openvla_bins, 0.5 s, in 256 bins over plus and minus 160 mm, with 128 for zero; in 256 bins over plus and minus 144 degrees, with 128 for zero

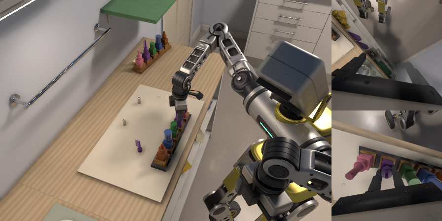R 59 24 1296, -1 71 71, 11 70 -70, 28. L 207 234 667, -1 71 71, 35 66 -66, 110. Base. Camera 1837, 1 -71 -70

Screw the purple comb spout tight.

128 129 129 127 162 162 51 128 128 128 128 128 128 255 128 128 128
